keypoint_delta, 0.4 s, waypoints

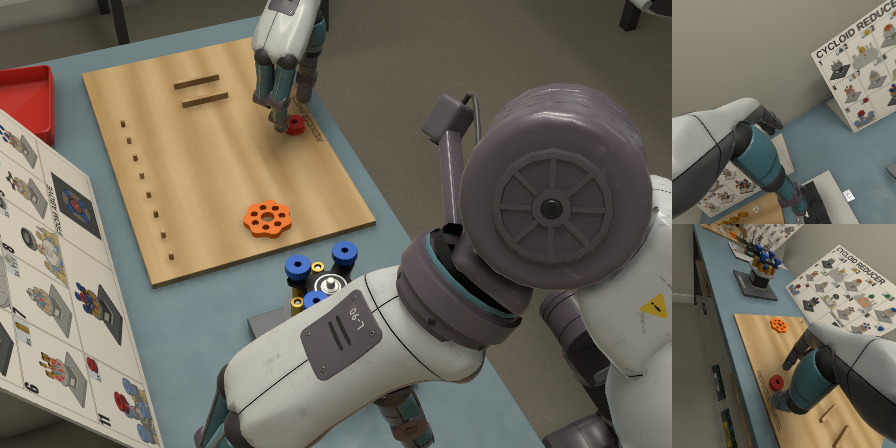R -51 691 889, -1 100 -1, -42 -2 -91, 27, tips 21 25 154, 22 90 155, 9 54 93. L -12 492 268, 0 100 0, 93 0 37, 119, tips 22 14 152, 30 -130 154, 6 -130 154. Camera 1538, 1 72 70, 100 -1 0

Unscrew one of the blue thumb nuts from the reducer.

R500470500497500493503500506t501505499i501496499m500500500 L501500500
